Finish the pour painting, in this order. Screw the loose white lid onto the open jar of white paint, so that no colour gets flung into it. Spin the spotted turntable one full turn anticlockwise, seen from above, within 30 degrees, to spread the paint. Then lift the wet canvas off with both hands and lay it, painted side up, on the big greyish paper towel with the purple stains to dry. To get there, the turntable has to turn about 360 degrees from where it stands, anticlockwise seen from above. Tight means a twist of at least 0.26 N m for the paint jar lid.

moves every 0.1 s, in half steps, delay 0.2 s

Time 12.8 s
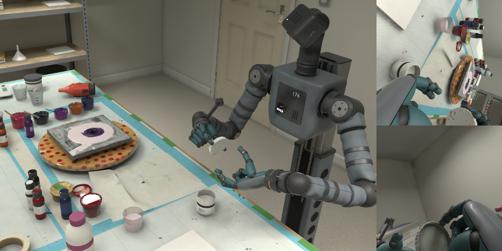C527 R529660528551526418439443445040t515509624i516584625m506545563r490543556l478541551e554697625 L538665512450474583561422513084t515502624i524404626m506403625r490460566l479461559e640679495

R502502502 L502498504
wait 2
L492492522t500497500i500501500m501502500
L480484542t500495501
L474482550t500482501i500508501m500508500r500500498l500500499
L476482546t500499500i500503500m500503500r500500501l500500501
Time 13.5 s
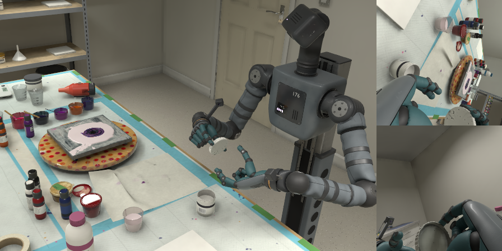C527 R529660528551526418439443445040t515509624i516584625m506545563r490543556l478541551e554697625 L537664515450474583561422513081t515501624i524404626m506404625r490460566l479461559e638679495

L482486536t500490500i500505501m500506500r500500499l500500499
L488492526t500508499i500498499m500498500r500500501l500500501
L494496514m500498500
Li500498499
hold
